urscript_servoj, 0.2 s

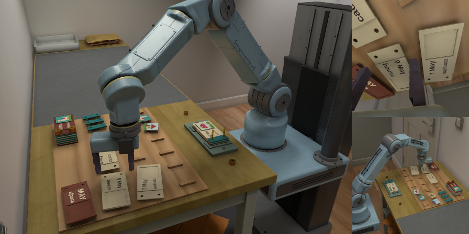R joints -9 36 15 85 -29 71 -70, 600 174 829, 0 0 -100, -97 24 0, 65. Torso joints 334. Camera 714 749 1247, -34 -83 -45, -92 38 -1
servoj([-0.1525, 0.6356, 0.2535, 1.4791, -0.5146, 1.2317, -1.2274])
rq_move(26)
set_torso([0.334])

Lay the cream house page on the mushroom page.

servoj([-0.1460, 0.6529, 0.2689, 1.4561, -0.5366, 1.2352, -1.3034])
